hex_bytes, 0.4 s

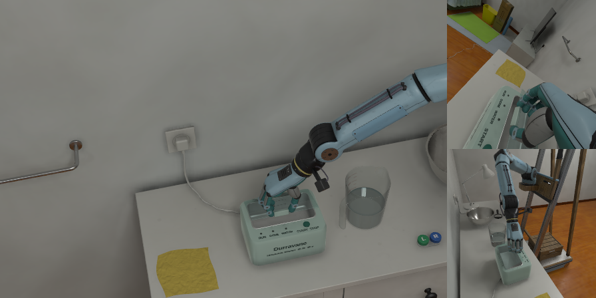R 57 1394 1197, 0 100 0, -100 0 -10, 35, tips 15 21 124, 21 72 126, 4 70 125, -12 65 122, -28 67 109. Camera 1554, -5 70 71, 100 7 0

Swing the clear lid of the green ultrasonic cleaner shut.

8377F59028008007FFC997F87F4809800800800800800800800800800800800800
